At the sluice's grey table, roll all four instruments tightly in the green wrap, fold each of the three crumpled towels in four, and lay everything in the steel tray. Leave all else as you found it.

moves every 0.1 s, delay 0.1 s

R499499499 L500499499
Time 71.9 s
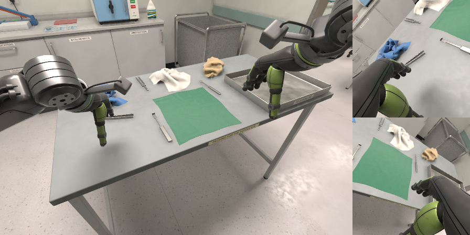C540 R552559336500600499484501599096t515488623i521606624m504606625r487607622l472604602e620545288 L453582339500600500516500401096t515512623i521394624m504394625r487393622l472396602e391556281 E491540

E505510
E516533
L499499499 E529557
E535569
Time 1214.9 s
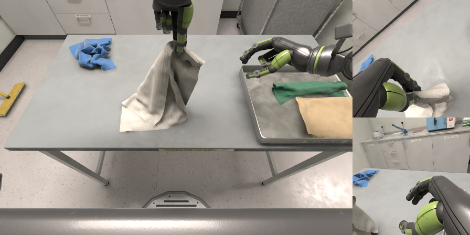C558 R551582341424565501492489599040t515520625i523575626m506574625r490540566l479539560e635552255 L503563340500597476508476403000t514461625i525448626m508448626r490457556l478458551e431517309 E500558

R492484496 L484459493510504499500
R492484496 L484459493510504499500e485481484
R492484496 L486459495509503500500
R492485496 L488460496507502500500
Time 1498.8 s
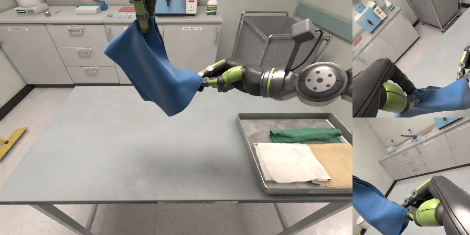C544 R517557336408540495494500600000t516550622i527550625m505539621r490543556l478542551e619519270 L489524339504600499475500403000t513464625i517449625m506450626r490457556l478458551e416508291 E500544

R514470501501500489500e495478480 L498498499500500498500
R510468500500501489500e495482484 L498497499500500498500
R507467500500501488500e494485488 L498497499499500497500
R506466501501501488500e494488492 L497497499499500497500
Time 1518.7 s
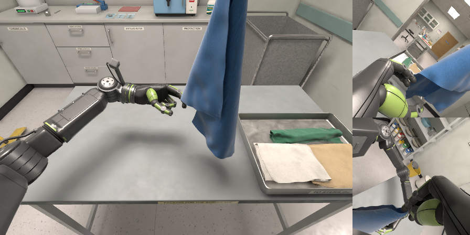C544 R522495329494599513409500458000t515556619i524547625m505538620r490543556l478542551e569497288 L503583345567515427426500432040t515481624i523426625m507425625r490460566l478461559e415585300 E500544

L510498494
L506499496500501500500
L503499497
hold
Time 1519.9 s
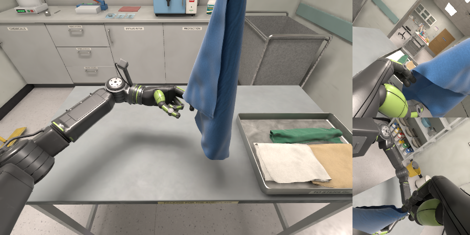C544 R522495330494599513409500458000t515556619i524547625m505538620r490543556l478542551e569497288 L508582343564514425424500435040t515481624i523426625m507425625r490460566l478461559e417586300 E500544

hold
hold
hold
hold
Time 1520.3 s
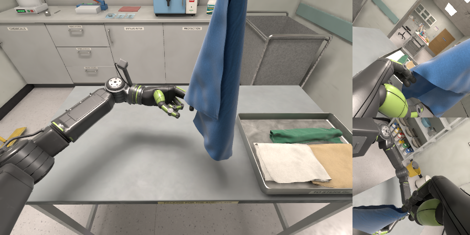C544 R522495330494599513409500458000t515556619i524547625m505538620r490543556l478542551e569497288 L508582343564514425424500435040t515481624i523426625m507425625r490460566l478461559e417586300 E500544

hold
hold
hold
hold
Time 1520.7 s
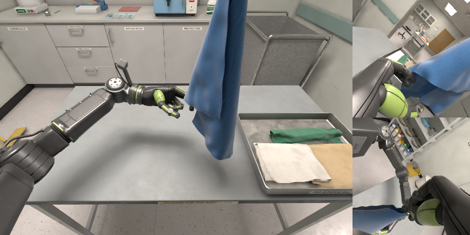C544 R522495330494599513409500458000t515556619i524547625m505538620r490543556l478542551e569497288 L508583343564514425424500435040t515481624i523426625m507425625r490460566l478461559e417586300 E500544

hold
hold
hold
hold
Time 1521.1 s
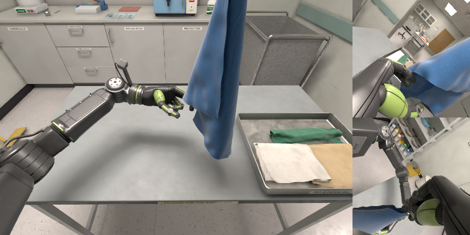C544 R522495330494599513409500458000t515556619i524547625m505538620r490543556l478542551e569497288 L508582343564514425424500435040t515481624i523426625m507425625r490460566l478461559e417586300 E500544

hold
hold
hold
hold
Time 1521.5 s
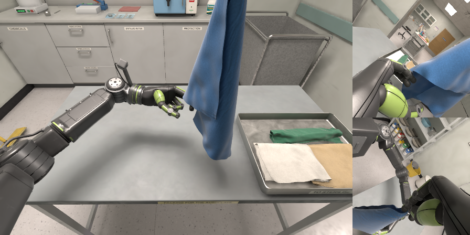C544 R522495330494599513409500458000t515556619i524547625m505538620r490543556l478542551e569497288 L508582343564514425424500435040t515481624i523426625m507425625r490460566l478461559e417586300 E500544

hold
hold
hold
L506500495
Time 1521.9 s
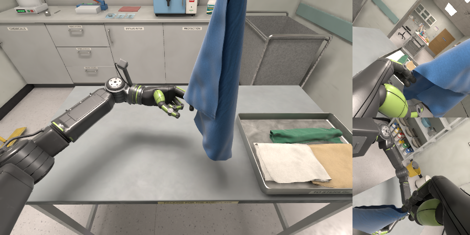C544 R522495330494599513409500458000t515556619i524547625m505538620r490543556l478542551e569497288 L508582343564514425424500435040t515481624i523426625m507425625r490460566l478461559e417586300 E500544

L512501491
L513502489
L510501489
L508501490
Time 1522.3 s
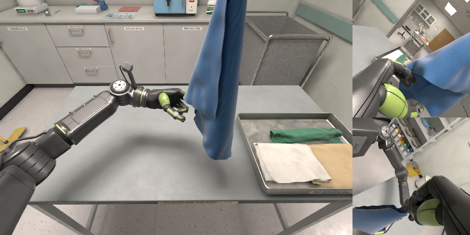C544 R522495330494599513409500458000t515556619i524547625m505538620r490543556l478542551e569497288 L512583339564514425424500435040t515481624i523426625m507425625r490460566l478461559e418587300 E500544

L507501490
L506500491
L505500493
L503500496
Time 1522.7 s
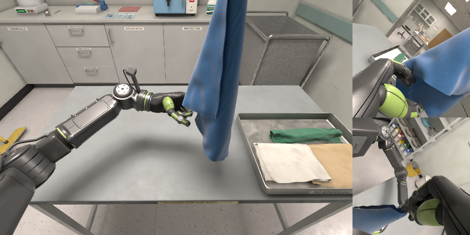C544 R522495330494599513409500458000t515556619i524547625m505538620r490543556l478542551e569497288 L515584336564514425424500435040t515481624i523426625m507425625r490460566l478461559e417588299 E500544

hold
hold
Lt500496500i500504500m500505500
L501499498t500495500
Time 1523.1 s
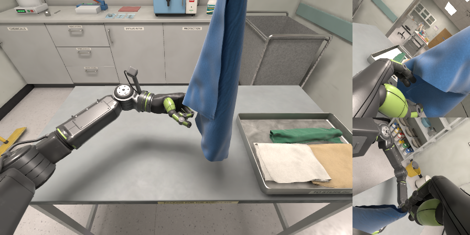C544 R522495330494599513409500458000t515556619i524547625m505538620r490543556l478542551e569497288 L515584335564514425424500435040t515481624i523426625m507425625r490460566l478461559e417589299 E500544

Li500504500m500505500
Lt500496500i500504500m500505500
Lt500496500i500504500m500505500
Lt500496500i500504500m500505500
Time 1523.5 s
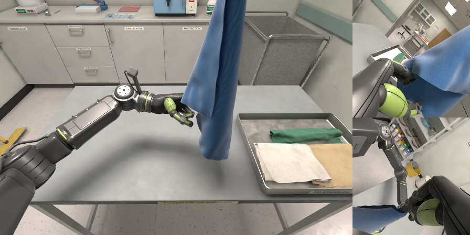C544 R522495330494599513409500458000t515556619i524547625m505538620r490543556l478542551e569497288 L516584335564514425424500435029t515475624i523431625m507432625r490460566l478461559e417589299 E500544

Lt500496500i500504500m500505500
Lt500496500i500504500m500505500
Lt500496500i500504500m500505500
Lt500496500i500504500m500505500
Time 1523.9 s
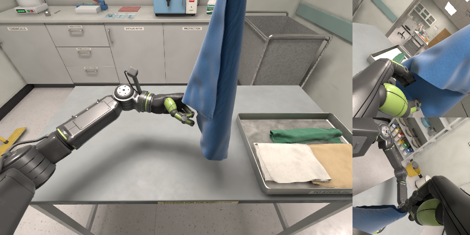C544 R522495330494599513409500458000t515556619i524547625m505538620r490543556l478542551e569497288 L516584335564514425424500435018t515471624i523436625m506438625r490460566l478461559e417589299 E500544

Lt500496500i500504500m500505500
Lt500496500i500504500m500505500
Lt500496500i500504500m500505500
Lt500496500i500504500m500506500
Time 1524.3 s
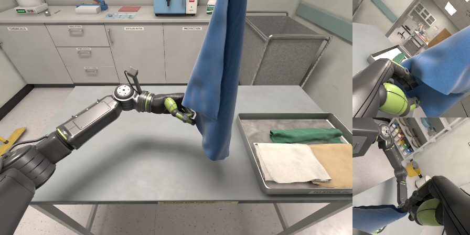C544 R522495330494599513409500458000t515556619i524547625m505538620r490543556l478542551e569497288 L516584335564514425424500435008t515466624i523441625m507445626r490460566l478461559e417589299 E500544

Lt500495500i500505500m500506500
Lt499495500i500505500m500506500
Lt499495500i500505500m500505500
Lt500494500i500505500
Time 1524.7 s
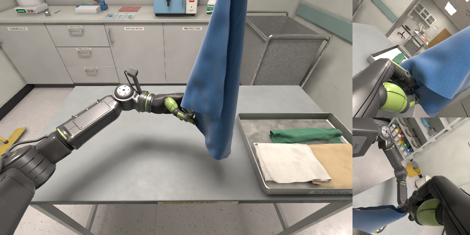C544 R522495330494599513409500458000t515556619i524547625m505538620r490543556l478542551e569497288 L516584335564514425424500435000t515462625i524446625m507450626r490460566l478461559e417589299 E500544

Lt500492499i500505499
Lt500492499i500505499
Lt501487495i498505498m498508495r500500499
Lt502477490i497510496m498513492r500500497l501499498
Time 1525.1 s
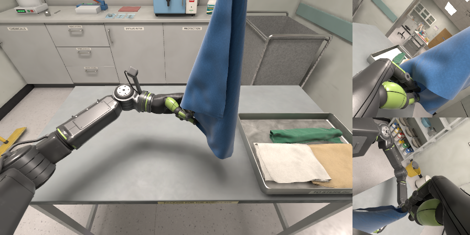C544 R522495330494599513409500458000t515556619i524547625m505538620r490543556l478542551e569497288 L516584335564514425424500435000t515461626i525450626m507450628r490460566l478461559e417589299 E500544

Lt503468484i495515493m497517489
Lm499515491r500500497l501499497
Lt503472486r500500497
Ll501500498
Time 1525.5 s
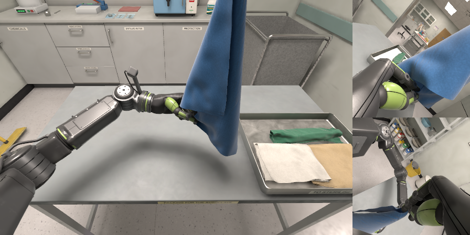C544 R522495330494599513409500458000t515556619i524547625m505538620r490543556l478542551e569497288 L516584335564514425424500435000t516456624i523450626m506455625r490460563l479460557e417589299 E500544

Lr500500497l500500498
Ll500500498
Lr500499497l500500498
Lr500499497l500499498
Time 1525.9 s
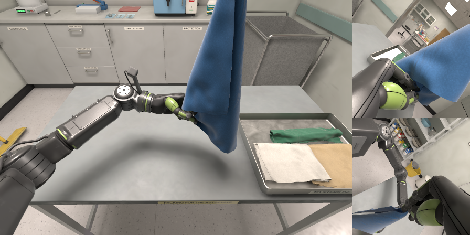C544 R522495330494599513409500458000t515556619i524547625m505538620r490543556l478542551e569497288 L516584335564514425424500435000t516456624i522450626m506455625r490460560l479460554e417589299 E500544

Ll500499498
Lr500499498l500499498
hold
Lr499499499l500499499
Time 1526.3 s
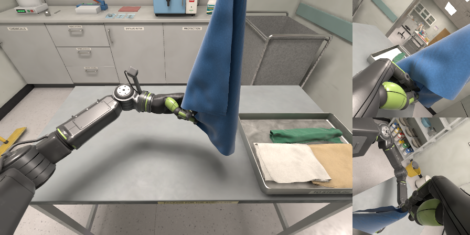C544 R522495330494599513409500458000t515556619i524547625m505538620r490543556l478542551e569497288 L516584335564514425424500435000t516456624i522450626m506455625r490459557l478459552e417589299 E500544

Lr499499499
Lr499498499
hold
Lr500499500
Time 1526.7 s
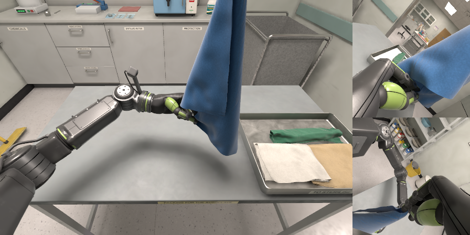C544 R522495330494599513409500458000t515556619i524547625m505538620r490543556l478542551e569497288 L516584335564514425424500435000t516456624i522450626m506455625r490457556l478458551e417589299 E500544

hold
hold
R500499498500501500500
R501499499499504500500 L499499498
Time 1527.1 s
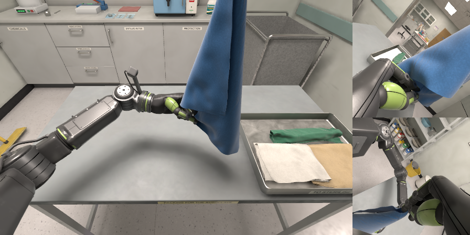C544 R522495330494599513409500458000t515556619i524547625m505538620r490543556l478542551e569497288 L516584335564514425424500435000t516456624i522450626m506455625r490457556l478458551e417589299 E500544

R501499500499508500500 L499498498500498500500
R501500501498511500500e509503501 L498498498500497500500e493498498
R501500501498513500500 L497498498501497500500
R502500502498515501500 L497498498501496500500
